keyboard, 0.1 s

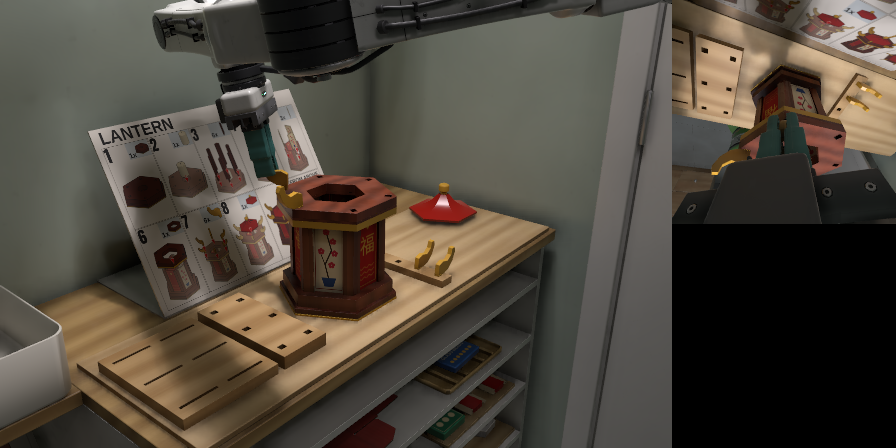R -107 316 1001, 21 98 -4, 20 0 98, 7. Base. Camera 527, 0 38 93, 100 1 0

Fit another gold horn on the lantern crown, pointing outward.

> f2 s1 x7
